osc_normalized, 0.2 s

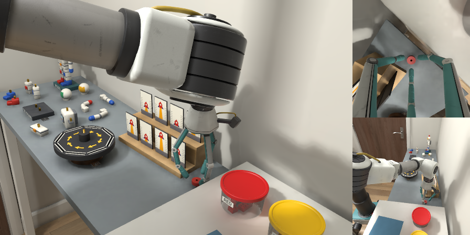R 627 -173 31, 0 0 -100, -100 -8 0, 41, tips 0 -27 199, 23 13 199, -23 14 199. Base. Camera 28 -644 583, 65 61 -45, 69 -72 4

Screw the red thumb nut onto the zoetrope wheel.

[-0.002, 0.000, -0.049, 0.000, 0.000, 0.000, 0.71, 0.000, 0.056, 0.000, -0.048, -0.028, 0.000, 0.048, -0.026, 0.000, 0.000, 0.000, 0.000]
